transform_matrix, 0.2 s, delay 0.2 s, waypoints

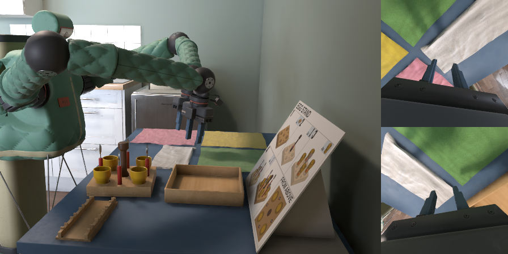R 784 -238 99, -14 3 -99, 85 -52 -13, 40. L 707 -79 98, -15 -8 -99, -70 -69 16, 37. Base. Camera 1048 -1465 419, -21 95 -22, 97 22 2
right matrix: 0.515 0.846 -0.139 0.784 0.856 -0.516 0.029 -0.238 -0.047 -0.134 -0.990 0.099; gripper: 0.040
left matrix: 0.696 -0.702 -0.152 0.707 -0.716 -0.694 -0.076 -0.079 -0.052 0.162 -0.985 0.098; gripper: 0.037
base: 0.000 0.000 0.000

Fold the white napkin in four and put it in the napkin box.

right matrix: 0.725 0.688 -0.032 0.780 0.689 -0.725 0.015 -0.229 -0.013 -0.033 -0.999 0.101; gripper: 0.043
left matrix: 0.855 -0.516 -0.046 0.682 -0.518 -0.855 -0.034 -0.085 -0.022 0.052 -0.998 0.098; gripper: 0.042
base: 0.000 0.001 0.000
